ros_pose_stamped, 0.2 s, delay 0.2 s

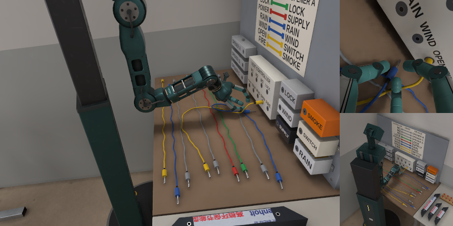R 490 -66 44, 72 -28 -63, -2 -92 39, 26, tips 0 -22 152, 19 11 153, -18 11 153. Base. Camera -55 -872 605, 21 83 -52, 94 -31 -11
pose: {position: {x: 0.4896, y: -0.0656, z: 0.0443}, orientation: {x: 0.900, y: 0.069, z: 0.389, w: 0.186}}
gripper: {position: 0.0262}
thumb: {thumb_x: 0.0000, thumb_y: -0.0215, thumb_z: 0.1521}
index: {index_x: 0.0186, index_y: 0.0107, index_z: 0.1528}
middle: {middle_x: -0.0184, middle_y: 0.0106, middle_z: 0.1526}
base: {forward: 0.0000, left: 0.0000, turn_left: 0.000}

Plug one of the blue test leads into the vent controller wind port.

pose: {position: {x: 0.4889, y: -0.0807, z: 0.0270}, orientation: {x: 0.900, y: 0.069, z: 0.389, w: 0.186}}
gripper: {position: 0.0266}
thumb: {thumb_x: 0.0000, thumb_y: -0.0217, thumb_z: 0.1522}
index: {index_x: 0.0184, index_y: 0.0104, index_z: 0.1525}
middle: {middle_x: -0.0188, middle_y: 0.0107, middle_z: 0.1527}
base: {forward: 0.0002, left: 0.0000, turn_left: 0.000}
